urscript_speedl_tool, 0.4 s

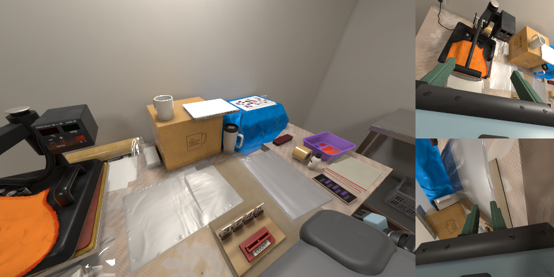R 435 497 246, -30 58 76, 21 82 -54, 22. L -472 -7 -55, -20 64 74, 86 -24 44, 110. Base. Head -29 34. Camera 573, 0 56 83, 100 0 0

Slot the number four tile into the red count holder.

speedl(in_tool([-0.002, -0.062, -0.047, -0.12, 0.00, 0.00]), a=5) # right
rq_move(203) # right
speedl(in_tool([0.000, 0.000, 0.000, 0.00, 0.00, 0.00]), a=5) # left
rq_move(0) # left
set_base([0.000, 0.000, 0.000])
set_head([0.00, 0.00])
